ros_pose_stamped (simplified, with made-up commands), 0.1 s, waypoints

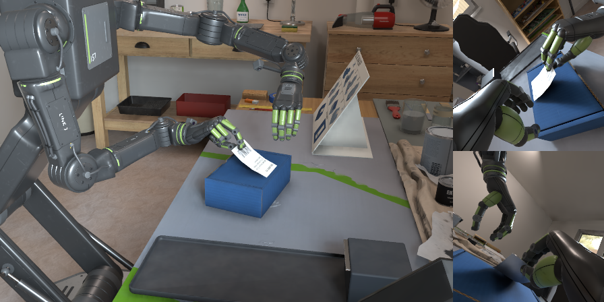R 454 5 856, 83 -26 -50, 48 -15 87, 0, tips 16 42 123, 24 51 125, 7 51 125, -10 43 56, -22 42 51. L 557 85 868, -2 -8 -100, 14 99 -8, 32, tips 15 -24 124, 21 -70 126, 4 -70 125, -13 -71 121, -27 -73 109. Base. Camera 567 -1153 1324, -12 92 -38, 99 13 0
right_pose: {position: {x: 0.4540, y: 0.0049, z: 0.8557}, orientation: {x: 0.698, y: 0.513, z: 0.295, w: 0.403}}
right_gripper: {position: 0.0000}
right_thumb: {thumb_x: 0.0163, thumb_y: 0.0421, thumb_z: 0.1228}
right_index: {index_x: 0.0236, index_y: 0.0514, index_z: 0.1250}
right_middle: {middle_x: 0.0068, middle_y: 0.0507, middle_z: 0.1247}
right_ring: {ring_x: -0.0100, ring_y: 0.0432, ring_z: 0.0558}
right_little: {little_x: -0.0218, little_y: 0.0419, little_z: 0.0509}
left_pose: {position: {x: 0.5571, y: 0.0851, z: 0.8679}, orientation: {x: -0.068, y: -0.997, z: 0.039, w: 0.007}}
left_gripper: {position: 0.0317}
left_thumb: {thumb_x: 0.0148, thumb_y: -0.0236, thumb_z: 0.1242}
left_index: {index_x: 0.0210, index_y: -0.0703, index_z: 0.1255}
left_middle: {middle_x: 0.0042, middle_y: -0.0702, middle_z: 0.1253}
left_ring: {ring_x: -0.0126, ring_y: -0.0712, ring_z: 0.1213}
left_little: {little_x: -0.0270, little_y: -0.0729, little_z: 0.1092}
base: {forward: 0.0000, left: 0.0000, turn_left: 0.000}

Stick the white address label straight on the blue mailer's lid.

right_pose: {position: {x: 0.4460, y: 0.0077, z: 0.8396}, orientation: {x: 0.688, y: 0.527, z: 0.304, w: 0.396}}
right_gripper: {position: 0.0009}
right_thumb: {thumb_x: 0.0176, thumb_y: 0.0731, thumb_z: 0.1059}
right_index: {index_x: 0.0194, index_y: 0.0357, index_z: 0.1171}
right_middle: {middle_x: 0.0044, middle_y: 0.0358, middle_z: 0.1155}
right_ring: {ring_x: -0.0103, ring_y: 0.0426, ring_z: 0.0568}
right_little: {little_x: -0.0215, little_y: 0.0420, little_z: 0.0511}
left_pose: {position: {x: 0.5567, y: 0.0849, z: 0.8680}, orientation: {x: -0.064, y: -0.997, z: 0.039, w: 0.004}}
left_gripper: {position: 0.0318}
left_thumb: {thumb_x: 0.0151, thumb_y: -0.0245, thumb_z: 0.1241}
left_index: {index_x: 0.0209, index_y: -0.0703, index_z: 0.1257}
left_middle: {middle_x: 0.0042, middle_y: -0.0704, middle_z: 0.1260}
left_ring: {ring_x: -0.0126, ring_y: -0.0711, ring_z: 0.1213}
left_little: {little_x: -0.0270, little_y: -0.0727, little_z: 0.1091}
base: {forward: -0.0003, left: 0.0003, turn_left: -0.001}
